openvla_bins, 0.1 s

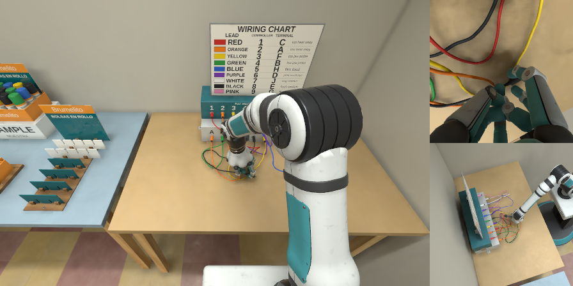R 121 127 857, 23 70 67, 19 64 -74, 27, tips 0 25 106, 30 -10 149, 16 23 146, 4 -11 124, 23 9 78. Base. Head 0 45. Camera 1557, 0 -71 -71

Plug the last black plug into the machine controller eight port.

127 129 128 128 127 129 57 128 128 128 128 128 128 128 128 128 128 128 128 128 128 128 128 128 128 128 128
